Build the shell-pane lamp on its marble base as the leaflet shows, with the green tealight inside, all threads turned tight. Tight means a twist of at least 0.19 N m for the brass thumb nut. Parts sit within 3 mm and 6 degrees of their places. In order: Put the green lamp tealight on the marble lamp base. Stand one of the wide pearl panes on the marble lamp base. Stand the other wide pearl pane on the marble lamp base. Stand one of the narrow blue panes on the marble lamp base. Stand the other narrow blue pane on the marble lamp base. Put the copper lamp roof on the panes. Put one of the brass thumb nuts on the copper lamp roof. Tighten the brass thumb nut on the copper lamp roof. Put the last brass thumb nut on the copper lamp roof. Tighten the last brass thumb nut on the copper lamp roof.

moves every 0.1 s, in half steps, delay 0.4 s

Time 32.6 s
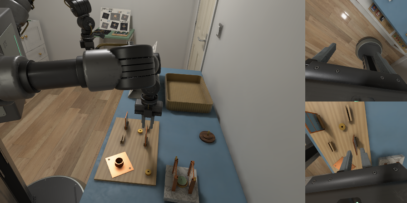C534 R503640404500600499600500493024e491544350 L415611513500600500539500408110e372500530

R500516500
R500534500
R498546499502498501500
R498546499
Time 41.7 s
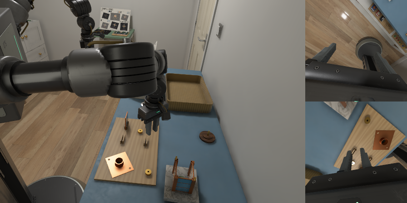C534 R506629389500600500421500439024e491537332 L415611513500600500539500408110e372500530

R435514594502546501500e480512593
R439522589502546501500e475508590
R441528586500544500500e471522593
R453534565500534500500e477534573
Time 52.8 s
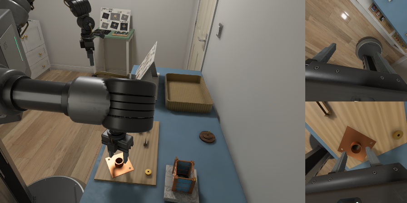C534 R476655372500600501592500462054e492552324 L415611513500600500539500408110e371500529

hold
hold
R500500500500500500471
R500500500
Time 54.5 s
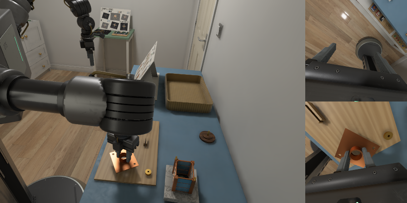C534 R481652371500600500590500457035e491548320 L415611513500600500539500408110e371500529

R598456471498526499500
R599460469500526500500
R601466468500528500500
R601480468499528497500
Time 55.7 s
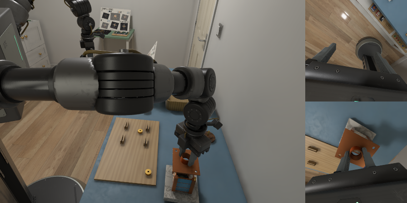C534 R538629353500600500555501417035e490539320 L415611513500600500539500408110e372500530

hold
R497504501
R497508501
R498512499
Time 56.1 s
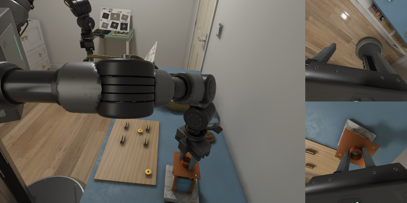C534 R539633353500600500554500416035e491541320 L415611513500600500539500408110e372500530

R498514499
R500516500
R500516500
R500516500
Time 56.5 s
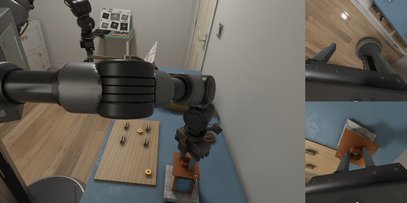C534 R538634353500600500554500416035e491542320 L415611513500600500539500408110e372500530

R500512500
R500506500
R498502499
hold
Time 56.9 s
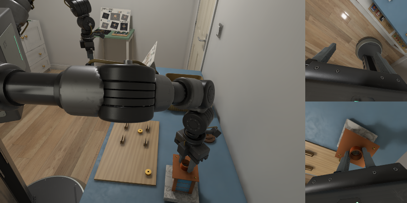C534 R538637353500600500554500416035e491544321 L415611513500600500539500408110e372500530

hold
R500500500500500500515
hold
hold
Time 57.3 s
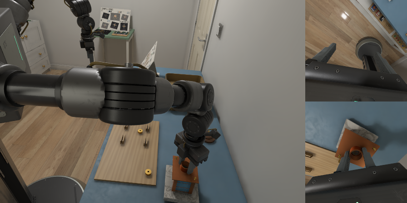C534 R539639353500600500554500416035e491545321 L415611513500600500539500408110e372500530

hold
R498498499
R498484499
R497466501
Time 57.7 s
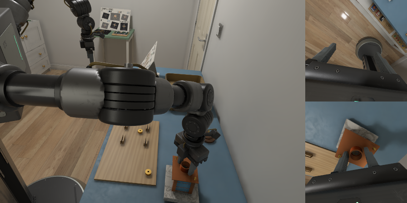C534 R538639353500600500554500416050e491545321 L415611513500600500539500408110e372500530

R491446504500498500500e494460491
R476438509500496500500e489448484
R451456515500492500500e488466469
R429490520500488500492e490488466
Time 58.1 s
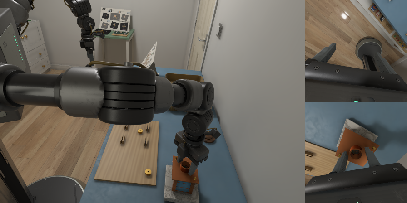C534 R538637353500600500554500416050e491544320 L415611513500600500539500408110e372500530

R420526524500488500500
R420550524500488500500
R424566524501488503500
R433576522501490503500
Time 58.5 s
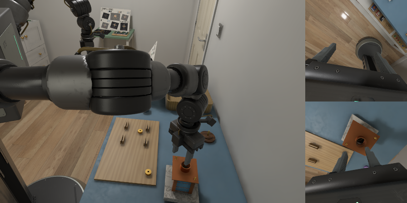C534 R531627355501600500558500418050e489536316 L415611513500600500539500408110e372500530

R444584519500492500500
R456586515500492500500
R474572508
R489552503
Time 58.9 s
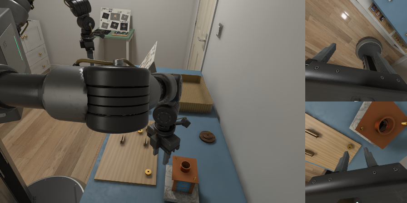C534 R514638360500600500565500424042e489540312 L415611513500600500539500408110e371500530

R497526501e501514505
R500508500e502500501
Re501498498
hold
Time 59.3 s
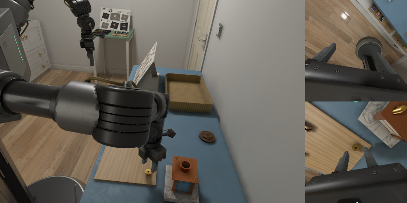C534 R507654363500600500568500427042e490551314 L415611513500600500539500408110e371500530

hold
R498516499
R498530499
R500532500
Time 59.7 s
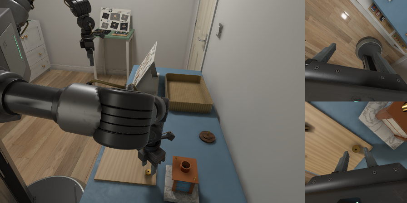C534 R507657363500600500568500426042e491553315 L415611513500600500539500408110e372500530

R502524501
R499514502
R500504500
hold
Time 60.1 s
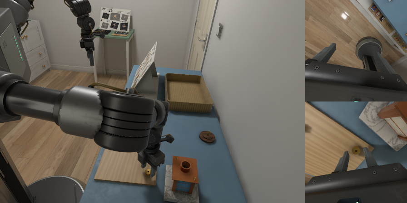C534 R506661363500600500568500426042e491555315 L415611513500600500539500408110e372500530

R498500499500500500473
hold
hold
hold
hold
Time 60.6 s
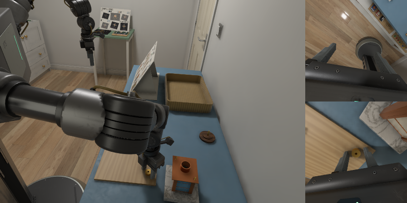C534 R507663363500600500568500426042e491557316 L415611513500600500539500408110e372500530

hold
R500484500
R501464498
R507438497500494500500
R511420493500488500500e495440485
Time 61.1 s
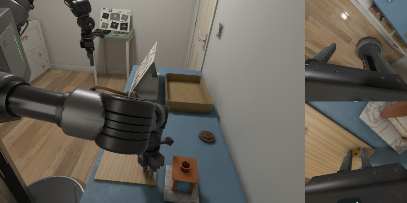C534 R506663363500600500568500427024e491557316 L415611513500600500539500408110e372500530

R526410485500476500500
R540412477500464500500
R554420472500454500500
R566430465500444500500
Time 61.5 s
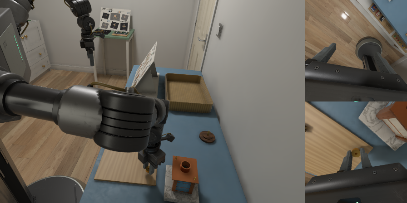C534 R507656363500600500569500428024e490553314 L415611513500600500539500408110e372500530

R576440460498436499500e496474500
R580450457498432499500
R583466457498426499500
R585478456500426500500e507500530
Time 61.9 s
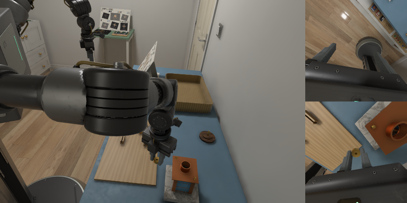C534 R515638358501600501585500447024e488540310 L415611513500600500539500408110e372500530

R576496460500432500500e512514538
R560514467498446499500
R538526481499464497500
R518530490499482497500
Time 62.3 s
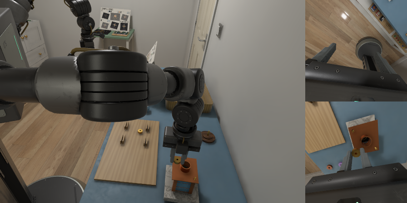C534 R531627349500600501600500493024e488534312 L415611513500600500539500408110e372500530

R505526496
R500520500500498500500
hold
R500504500
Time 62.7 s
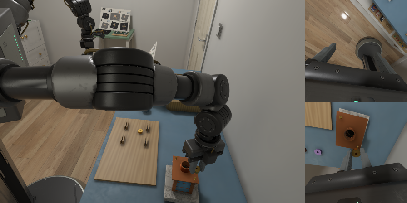C534 R545629342500600501594500533024e490538319 L415611513500600500539500408110e371500530

hold
hold
R500504500
R500508500
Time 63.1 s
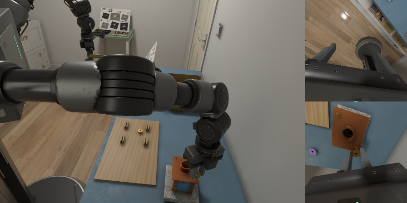C534 R545633342500600500593500536024e491541320 L415611513500600500539500408110e372500530

R497510501
R497510501
R500510500
R501510498
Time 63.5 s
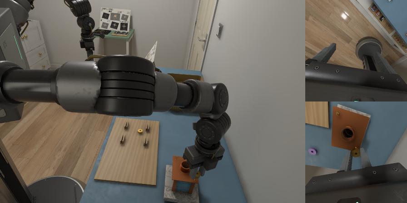C534 R545634342500600501593500536024e491541320 L415611513500600500539500408110e372500530

R500510500
R500508500
R500506500
hold
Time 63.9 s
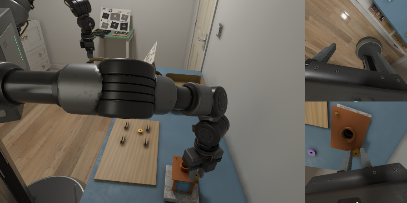C534 R545636342500600501593500536024e491542320 L415611513500600500539500408110e372500530

hold
R500500500500512500500
R500500500500530500500
R500500500500562500500e501522494
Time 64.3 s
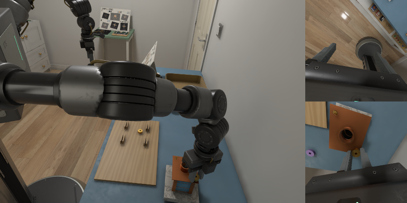C534 R545638342500600500593500536024e491544320 L415611513500600500539500408110e372500530

R500500500500592500500
R500500500500606500500
R500500500500608500500
R500500500500610500500
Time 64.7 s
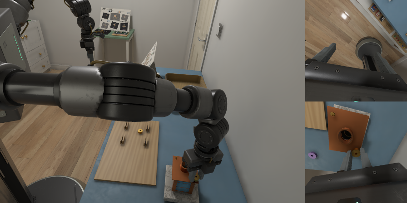C534 R545638342500600500597500526024e491544320 L415611513500600500539500408110e372500530

R500500500500610500500
R500500500500610500500e499504502
R500500500502610501500e500496500
R500500500502612501500e501496498
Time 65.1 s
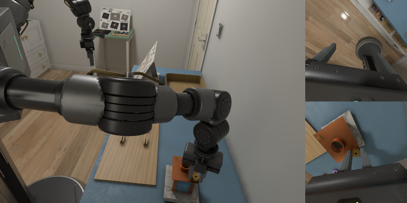C534 R545638342500600500589500455024e491549319 L415611513500600500539500408110e372500530

R500500500500612500500e500498500
R501500498500608500500
R501500498500610500500e503500499
R501500498500610500500
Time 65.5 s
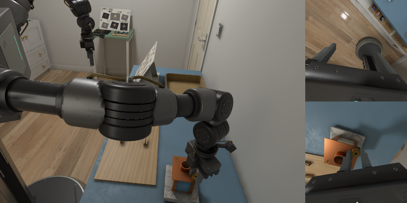C534 R545638342500600500530500405024e491551319 L415611513500600500539500408110e371500530

R501500498500612500500e501498498
R501500498500610500500e500496500
R501500498500610500500e500496500
R501500498500608500500e500498500
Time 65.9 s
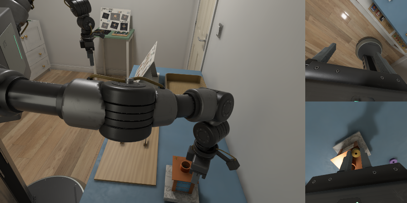C534 R545638342500600500451500413024e491551319 L415611513500600500539500408110e372500530

R499500497500610500500e498500499
R499500497500610500500e498502499
R499500497500610500500e502498497
R499500497500610500500e502498497
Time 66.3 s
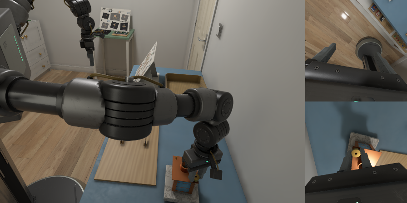C534 R545638342500600500403500476024e491551319 L415611513500600500539500408110e371500529

R499500497500610500500e501498498
R498500499500608500500e501496498
R498500499500610500500
R498500499500610500500e502504497
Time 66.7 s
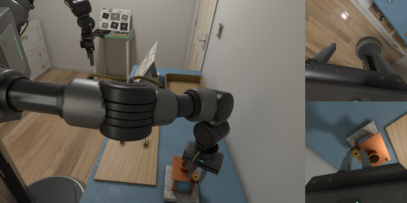C534 R545638342500600500411500545024e491551319 L415611513500600500539500408110e372500530

R498500499502608501500
R498500499502586501500
R498500499500558500510
R498500499500518500507
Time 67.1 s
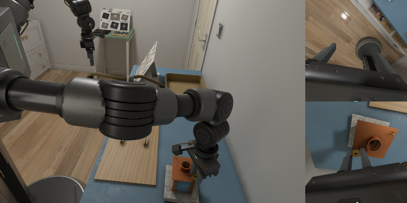C534 R545638342500600500480500598024e491551319 L415611513500600500539500408110e372500530

R498500499502482501500
R499498502502440501500
R499498502500410500500e501480498
R500500500500394500500
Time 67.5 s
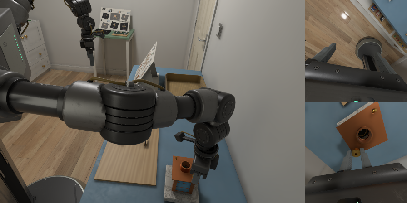C534 R545638342500600500541500591024e491553319 L415611513500600500539500408110e371500530

R500500500500392500500
R500498500500390500500
R500500500500392500500
R500500500501392498500
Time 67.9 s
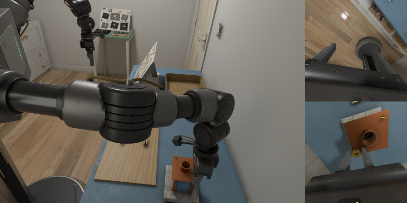C534 R545638342500600500506500600031e491551319 L415611513500600500539500408110e371500529

R500500500501390498500
R498498499498390499500e500494500
R498500499498392499500
R500500500500392500500e501504498
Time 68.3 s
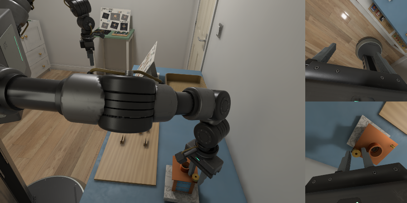C534 R545638342500600500433500574031e491548320 L415611513500600500539500408110e371500529

R500500500500394500500
R500500500500392500500e500502500
R500500500500392500500e500502500
R500500500500392500500e501502503
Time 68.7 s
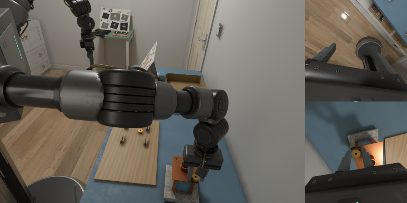C534 R545638342500600500400500502031e491546320 L415611513500600500539500408110e371500530

R500498500500390500500e501500498
R500500500498390499500
R500500500498392499500e500500496
R500498500500392500500
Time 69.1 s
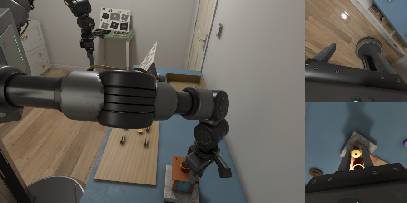C534 R545638342500600500428500430031e491546320 L415612513500600500539500408110e371500530

R498500499500394500500e499502497
R500500500500390500500e500502496
R498500499500392500500e499502497
R500500500500392500500e500498500
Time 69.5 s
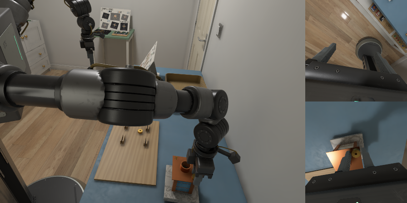C534 R545638342500600500501500400031e491546320 L415611513500600500539500408110e372500530

R500500500500390500500e500504500
R500500500500390500500
R498500499500396500500e500500500
R500498500500418500500
